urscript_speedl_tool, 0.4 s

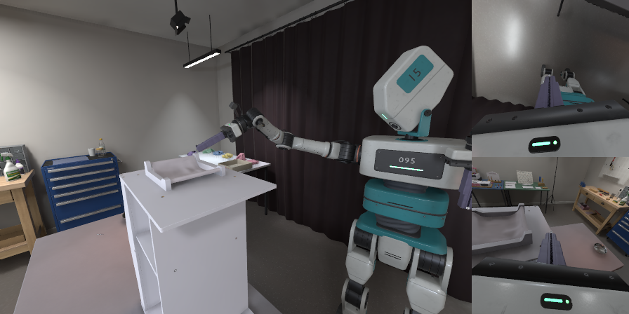R -147 130 767, -87 43 -24, -26 0 97, 2. L 682 290 546, 0 100 4, -90 -2 44, 2. Base. Camera 703, -1 22 98, 100 3 0

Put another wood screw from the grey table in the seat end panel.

speedl(in_tool([-0.050, -0.054, 0.031, 0.00, 0.00, 0.00]), a=5) # right
rq_move(255) # right
speedl(in_tool([0.000, 0.000, 0.000, 0.00, 0.00, 0.00]), a=5) # left
rq_move(255) # left
set_base([0.000, 0.000, 0.000])
